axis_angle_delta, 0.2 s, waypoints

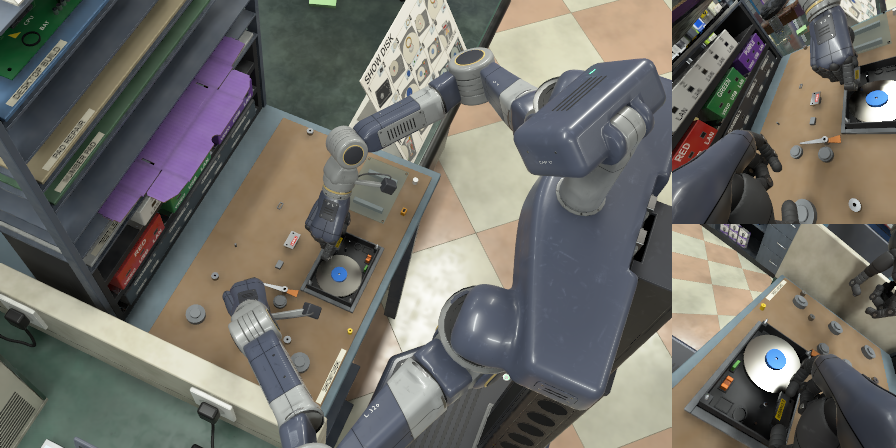R 412 -42 912, -7 -9 -99, 0 100 -9, 21, tips 17 21 107, 17 70 108, 6 45 65, -10 42 58, -22 42 52. L 468 198 984, 0 0 -100, -64 77 0, 21, tips 17 -21 107, 17 -72 108, 6 -44 74, -10 -41 66, -22 -39 59. Base. Camera 129 654 2359, 18 -45 -88, -91 -42 3

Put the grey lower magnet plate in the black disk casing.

right position: 0.0 0.0 -0.1; rotation: 0.32 0.95 0.02 1.1; gripper: 0.6; thumb: 0.0 0.3 -0.1; index: 0.1 -0.5 -0.2; middle: 0.0 0.0 0.0; ring: 0.0 -0.1 0.0; little: 0.0 0.0 0.0
left position: 0.0 0.0 0.0; gripper: 2.1; thumb: 0.0 -0.1 0.0; index: 0.0 0.0 0.0; middle: 0.0 0.0 0.0; ring: 0.0 0.0 0.0; little: 0.0 0.0 0.0
base: 0.0 0.0 0.0
